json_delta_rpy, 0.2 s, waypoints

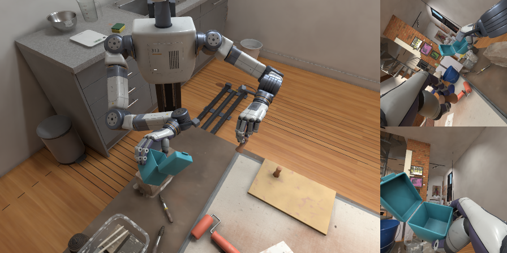R 655 -83 213, 83 -29 -47, 15 -71 69, 60, tips 14 7 124, 21 81 126, 5 82 125, -13 81 121, -27 79 109. L 604 248 231, 52 -18 -84, -50 73 -46, 14, tips 14 -32 124, 24 -58 125, 6 -64 125, -10 -43 56, -22 -42 51. Base. Camera 1102 -12 852, -68 9 -73, 13 99 0

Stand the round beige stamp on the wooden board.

{"right": {"position": {"x": 23.1, "y": -85.7, "z": -28.4}, "rotation": {"roll": 23.7, "pitch": 5.8, "yaw": -16.4}, "grip": 0.47, "thumb": {"thumb_x": 3.2, "thumb_y": 46.9, "thumb_z": -11.1}, "index": {"index_x": -1.0, "index_y": -25.1, "index_z": -4.4}, "middle": {"middle_x": 0.8, "middle_y": -14.2, "middle_z": -3.1}, "ring": {"ring_x": 1.0, "ring_y": -8.2, "ring_z": -0.9}, "little": {"little_x": 0.0, "little_y": -0.1, "little_z": 0.0}}, "left": {"position": {"x": 58.7, "y": 77.0, "z": -54.4}, "rotation": {"roll": 19.4, "pitch": 21.1, "yaw": 12.2}, "grip": 0.00, "thumb": {"thumb_x": 0.0, "thumb_y": -7.5, "thumb_z": -2.3}, "index": {"index_x": -0.9, "index_y": 1.4, "index_z": -0.8}, "middle": {"middle_x": -0.1, "middle_y": 5.6, "middle_z": -2.5}, "ring": {"ring_x": 0.2, "ring_y": -0.3, "ring_z": -0.3}, "little": {"little_x": 0.5, "little_y": 0.6, "little_z": 0.4}}, "base": {"forward": -0.2, "left": 0.1, "turn_left": 0.0}}
